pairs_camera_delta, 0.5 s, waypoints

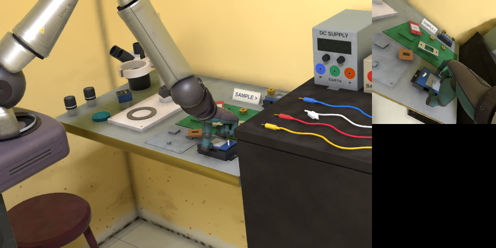R 82 53 1598, 8 87 48, 64 -42 64, 28, tips 16 18 107, 16 78 108, 6 44 64, -10 42 57, -22 41 52. Camera 742, -13 -90 -41

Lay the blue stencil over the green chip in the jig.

position x=+0 y=+2 z=+1 grip=+3 thumb thumb_x=+0 thumb_y=-2 thumb_z=+0 index index_x=+0 index_y=+2 index_z=+1 middle middle_x=+0 middle_y=+0 middle_z=+0 ring ring_x=+0 ring_y=+0 ring_z=+0 little little_x=+0 little_y=+0 little_z=+0
